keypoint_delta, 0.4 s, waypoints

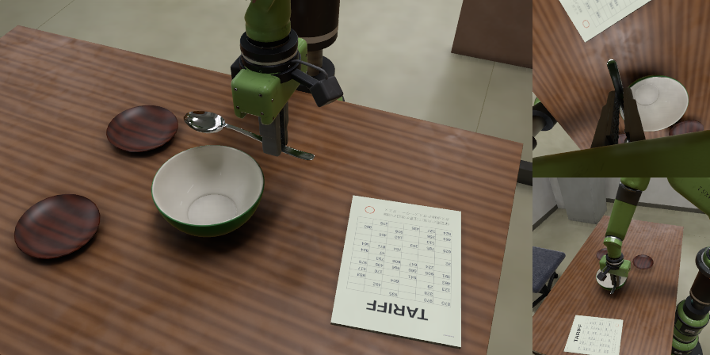R -1 506 547, 3 100 -1, -43 0 -90, 10. Camera 1296, -2 71 70, 100 3 0

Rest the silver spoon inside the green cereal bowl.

R464502461541493462546493481
